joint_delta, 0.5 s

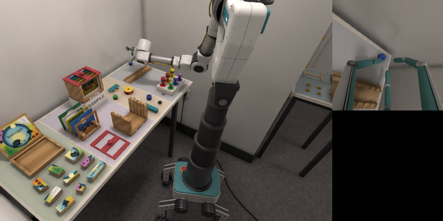R joints 4 22 6 84 -21 -60 117, 541 -646 872, 42 -64 -65, -50 -76 42, 42, tips 0 -27 200, 24 14 199, -24 14 199. Torso joints 513. Base. Camera 180 680 1595, 5 -74 -68, -99 -11 4

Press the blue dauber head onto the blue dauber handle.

R534513498409527593498501t500500500i500500500m500500500 B500500500
